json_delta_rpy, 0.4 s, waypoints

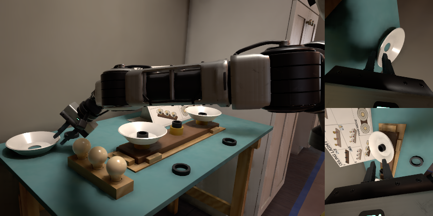R 510 -220 202, 59 37 -72, -64 -34 -69, 20. L 658 429 47, 42 55 -72, 45 57 69, 20. Base. Camera -144 591 367, 79 -56 -25, -57 -82 6

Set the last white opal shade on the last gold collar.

{"right": {"position": {"x": 0.2, "y": 0.1, "z": -0.1}}, "left": {"position": {"x": 10.6, "y": 12.6, "z": -17.7}, "rotation": {"roll": 0.0, "pitch": -0.1, "yaw": 0.0}}, "base": {"forward": -0.1, "left": 0.0, "turn_left": 0.0}}
